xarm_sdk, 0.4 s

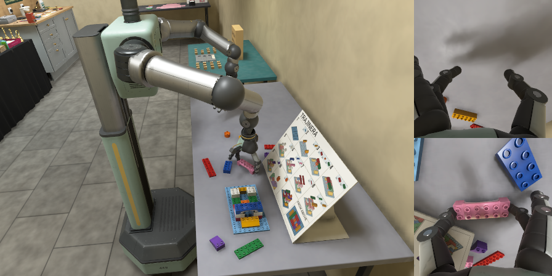R 472 -210 773, -1 2 -100, -59 81 2, 89, tips 0 -56 145, 23 85 142, 0 50 147, -23 85 142. L 475 260 820, 0 1 -100, 92 39 0, 76, tips 0 48 145, 23 -102 129, 0 -46 146, -23 -101 131. Base. Camera 273 -1119 1558, 3 82 -57, 100 -7 -6
right.set_servo_cartesian([471.8, -210.1, 773.3, 179.1, 0.2, -144.2])
right.set_gripper_position(597)
right.move_thumb(0.0, -55.9, 145.1)
right.move_index(23.0, 84.6, 142.2)
right.move_middle(0.0, 50.3, 146.8)
right.move_ring(-23.0, 85.2, 141.9)
left.set_servo_cartesian([475.4, 259.8, 819.6, 179.7, -0.4, 113.3])
left.set_gripper_position(514)
left.move_thumb(0.0, 47.6, 144.5)
left.move_index(23.0, -102.3, 129.2)
left.move_middle(0.0, -46.3, 146.2)
left.move_ring(-23.0, -100.5, 131.1)
base.move(0.0, 0.0, 0.0)

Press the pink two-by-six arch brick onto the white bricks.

right.set_servo_cartesian([465.6, -229.4, 808.9, 179.0, 0.1, -138.4])
right.set_gripper_position(497)
right.move_thumb(0.0, -23.3, 142.6)
right.move_index(23.0, 80.3, 144.4)
right.move_middle(0.0, 3.8, 136.9)
right.move_ring(-23.0, 79.5, 144.1)
left.set_servo_cartesian([475.4, 259.7, 819.7, 179.7, -0.4, 113.3])
left.move_thumb(0.0, 47.8, 144.5)
left.move_index(23.0, -101.8, 129.8)
left.move_middle(0.0, -46.7, 146.2)
left.move_ring(-23.0, -103.6, 128.0)
base.move(0.0, -0.2, 0.0)
